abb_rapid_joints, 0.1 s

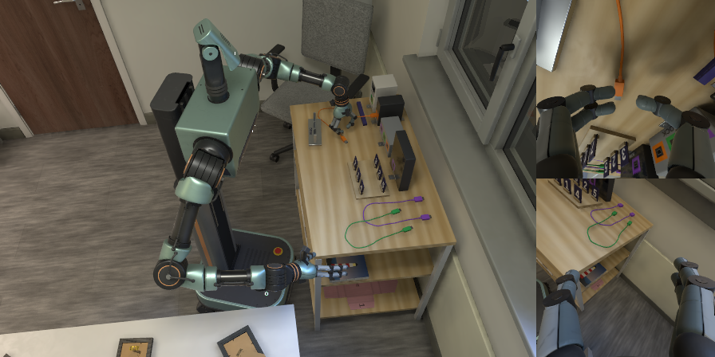R joints -25 45 115 87 -35 8, 447 -246 142, 61 62 -49, 79 -47 38, 126, tips 0 -75 146, 12 74 147, -12 74 147. L joints -12 56 94 60 -72 -134, 401 487 48, 13 -10 -99, 71 70 2, 25, tips 0 22 129, 12 -21 131, -12 -20 130. Torso joints 737. Base. Camera 546 -1024 1558, -21 60 -77, 97 25 -8
T_ROB_R: MoveAbsJ [-25.2,45.4,114.5,86.7,-34.7,8.2], vmax, fine, tool0;
T_ROB_R: g_MoveTo 126.1;
T_ROB_R: Set_thumb [0.0,-74.9,145.6];
T_ROB_R: Set_index [11.5,73.6,146.7];
T_ROB_R: Set_middle [-11.5,73.6,146.7];
T_ROB_L: MoveAbsJ [-12.3,55.5,93.6,60.5,-72.0,-133.7], vmax, fine, tool0;
T_ROB_L: g_MoveTo 24.9;
T_ROB_L: Set_thumb [0.0,21.6,129.2];
T_ROB_L: Set_index [11.5,-20.5,130.6];
T_ROB_L: Set_middle [-11.5,-20.1,130.2];
Set_torso [737.0];
Set_base [0.0,0.0,0.0];

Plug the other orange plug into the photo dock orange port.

T_ROB_L: MoveAbsJ [-11.5,52.6,91.8,59.6,-73.2,-140.0], vmax, fine, tool0;
T_ROB_L: g_MoveTo 24.7;
T_ROB_L: Set_index [11.5,-20.4,130.6];
T_ROB_L: Set_middle [-11.5,-20.0,130.3];
